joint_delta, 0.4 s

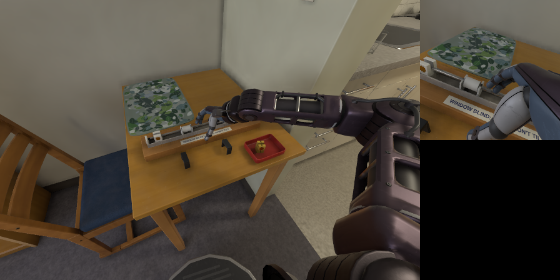R joints 93 58 -98 116 64 -40 73, 518 -101 836, 2 48 -88, 99 11 8, 65, tips 12 0 105, 20 78 105, 5 78 105, -8 34 55, -18 32 49. Torso joints 488. Base. Head -15 47. Camera 128 -23 1209, 66 -17 -73, -26 -97 0

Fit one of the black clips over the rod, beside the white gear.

R553360473614407270684501t500500500i501500499m500501500r500500500l500501501 T496 B500500500
